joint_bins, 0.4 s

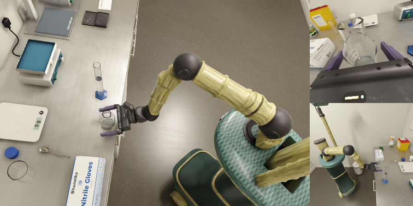R joints -24 71 15 104 154 63 -10, 542 443 55, 51 82 -26, 85 -53 0, 110. Torso joints 816. Camera 163 628 1053, 27 -39 -88, -65 -75 13

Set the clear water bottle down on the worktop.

138 115 126 164 123 148 121 255 128
